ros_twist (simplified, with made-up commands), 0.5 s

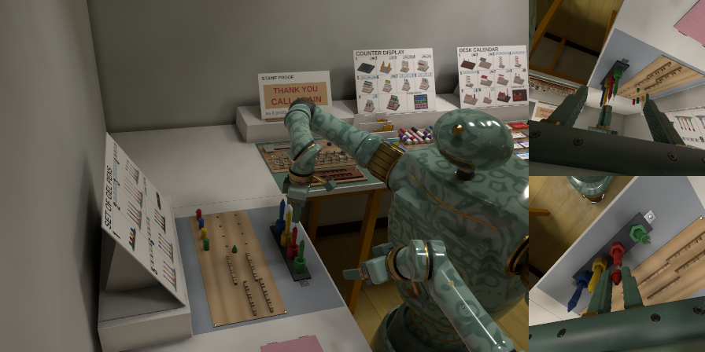R 380 -289 155, 0 0 -100, 70 72 0, 15. L 385 -7 197, -2 -71 -71, 100 -2 0, 80. Base. Camera 990 510 901, -45 -72 -53, -87 50 5

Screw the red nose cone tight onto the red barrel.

right_twist: {linear: {x: 0.000, y: 0.003, z: -0.041}, angular: {x: 0.00, y: 0.02, z: 0.12}}
right_gripper: {position: 0.011}
left_twist: {linear: {x: 0.000, y: 0.000, z: 0.000}, angular: {x: 0.00, y: 0.00, z: 0.00}}
left_gripper: {position: 0.080}
cmd_vel: {linear: {x: 0.000, y: 0.000}, angular: {z: 0.000}}
